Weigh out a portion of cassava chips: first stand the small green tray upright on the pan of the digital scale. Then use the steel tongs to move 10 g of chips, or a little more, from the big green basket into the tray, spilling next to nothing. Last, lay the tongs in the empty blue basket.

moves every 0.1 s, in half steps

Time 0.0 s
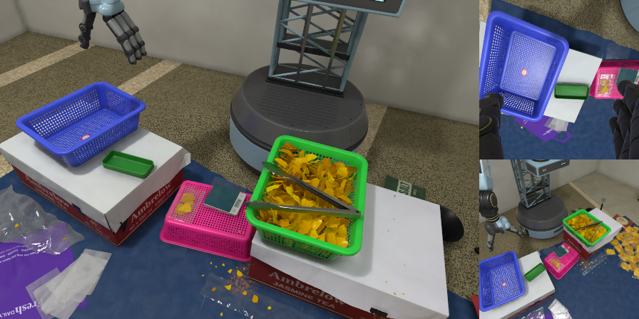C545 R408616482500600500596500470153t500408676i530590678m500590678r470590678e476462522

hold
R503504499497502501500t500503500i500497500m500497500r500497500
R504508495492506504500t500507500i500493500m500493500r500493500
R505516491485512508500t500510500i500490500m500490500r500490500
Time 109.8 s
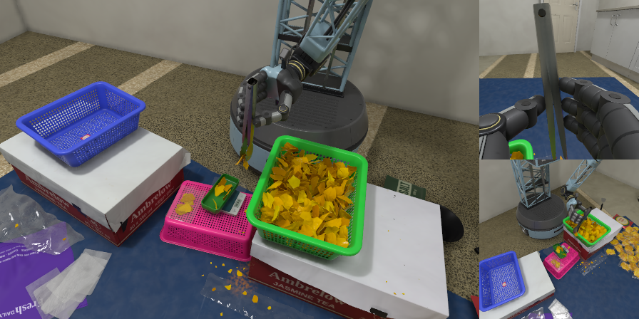C545 R511616405438518423422500563019t500470675i530507678m500512677r470517677e567500408

R442532532e466558496
R454550526
R464564522
R473574519
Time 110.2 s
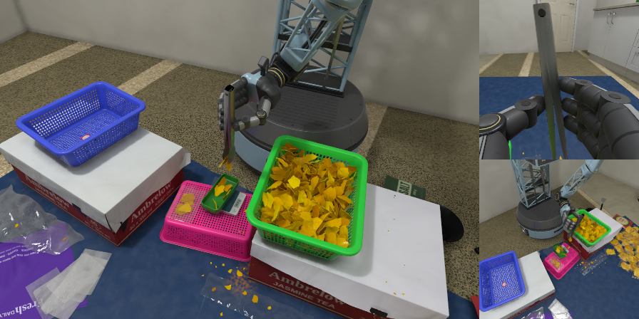C545 R500627411438518423422500563019t500470675i530507678m500512677r470517677e559515407

R478580518
R481582515500500500500e481588507
R481580515e484586510
R480580517e483584514
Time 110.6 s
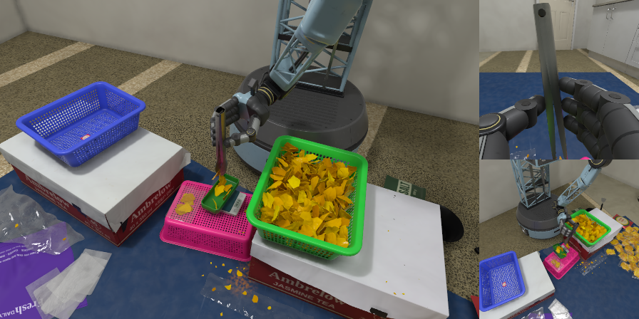C545 R496642414438517423422500563019t500470675i530507678m500512677r470517677e554534409

R478580516e483578516
R481576515e482572517
R483568514t500509498m500497499e484564518
R486554510e489550515
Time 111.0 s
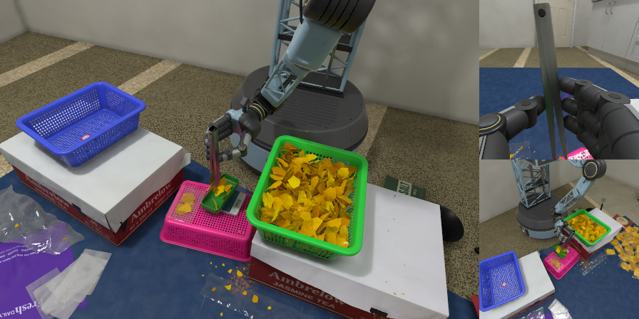C545 R491661418438517423422500563019t500470675i530507678m500512677r470517677e550551413

R491538508
R496518505
R497504501
hold
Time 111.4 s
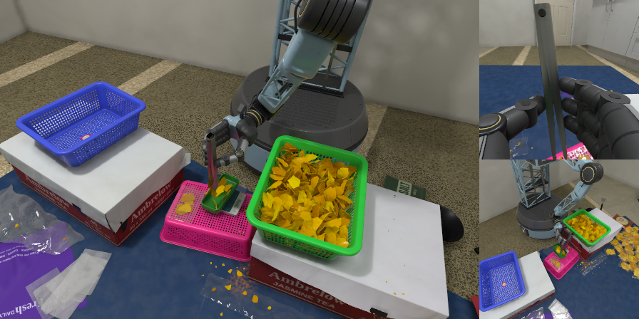C545 R490666419438517423422500563019t500470675i530507678m500513677r470517677e549555414

hold
hold
hold
hold
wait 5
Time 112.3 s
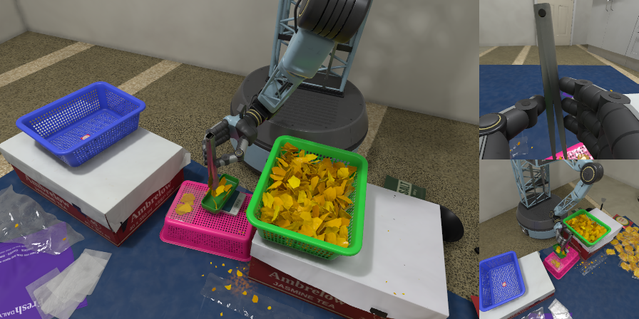C545 R489666419438517423422500563019t500470675i530507678m500513677r470517677e549555414

hold
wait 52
R503506503
R505512506
R506518506
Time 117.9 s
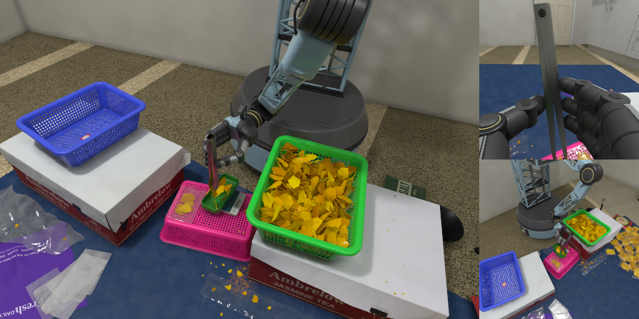C545 R490667419438518424422500563019t500470675i530507678m500513677r470517677e549557414

R506524506
R505526506
R505526506
R503524503
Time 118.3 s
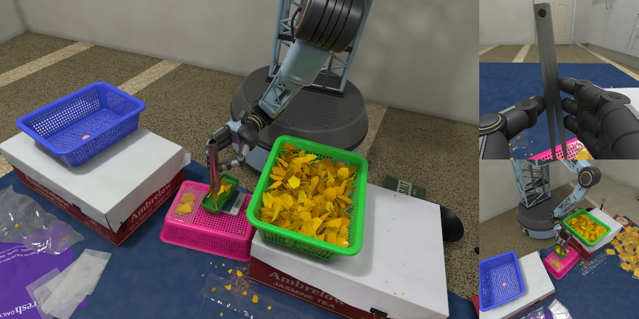C545 R491674421438517424422500563019t500471675i530507678m500513677r470517677e549562416

R502520501
R500514500
R500510500
hold
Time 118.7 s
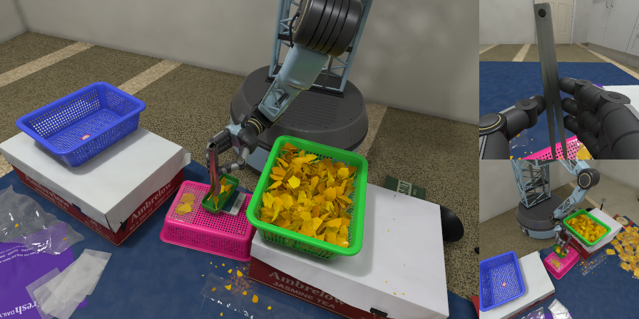C545 R491677421438517423422500563019t500471675i530507678m500513677r470517677e549564417

hold
hold
hold
hold
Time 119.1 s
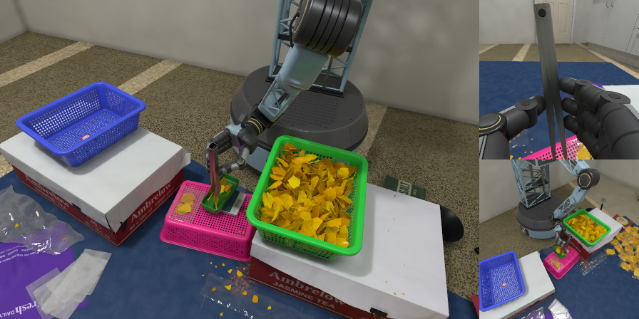C545 R491676421438517423422500563019t500471675i530507678m500513677r470517677e549565417

Rt500506499i500497499m500498500r500497499
Rt500501500i500499500m500499500r500499500
Rt500499500i500501500m500501500r500501500
hold
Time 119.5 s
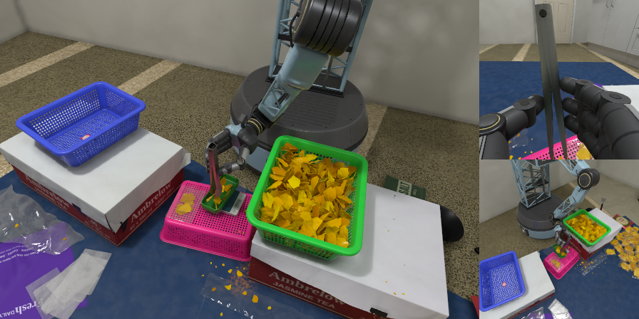C545 R491676421438517423422500563024t500468676i530509679m500514678r470519678e549564417

Rt500500499i500501499m500501499r500501499
hold
Rm500500499
hold
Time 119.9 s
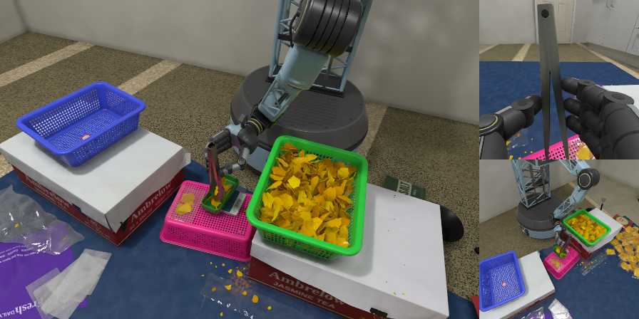C545 R491676421438517423422500563028t500465676i530511679m500516677r470521678e549564417

Rt500501499m500501500r500501500
Rt500505499i500497499m500499500r500499500
Rt500509498i500495498m500497499r500496499
Rt500506499i500496499m500497500r500497500
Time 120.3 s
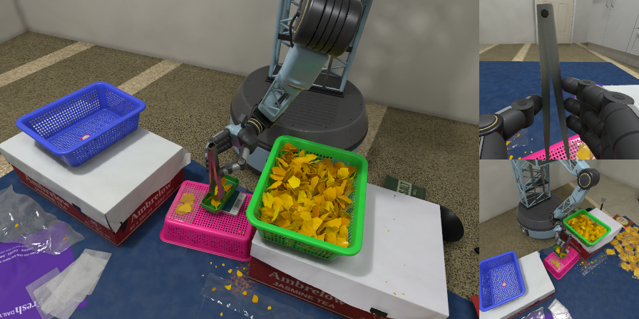C545 R491676421438517423422500563027t500466675i530511678m500516677r470521678e549564417

Rt500500499i500499500m500499500r500499500
Rt500497500i500501500m500501500r500501500
hold
hold
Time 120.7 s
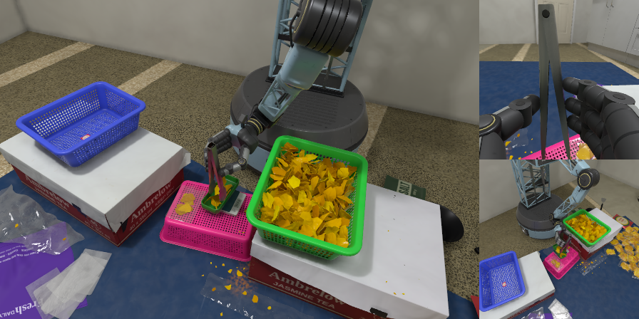C545 R491676421438517423422500563033t500462676i530513679m500518678r470523678e549564417

Rt500500501i500498499m500501500
Rt500505499i500496498m500498499r500497499
R500498500t500509498i500494498m500496499r500495499
R500488500t500514497i500493498m500494499r500494499e506492500
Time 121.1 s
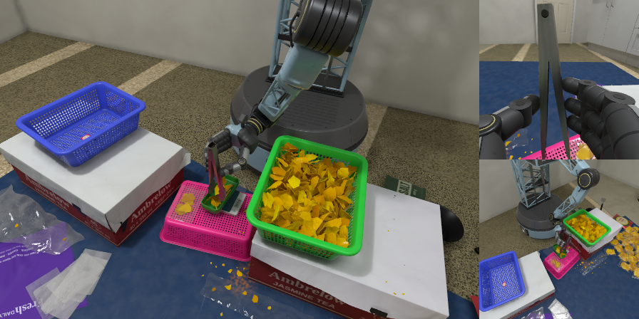C545 R491676421438517423422500563031t500463676i530511678m500517677r470522678e549564417

R500474500m500495499e506478500
R500462500t500508498m500496499r500495499e503464499
R500452500t500503499i500496499e499454497
R500452500t500502500m500498500e501454498
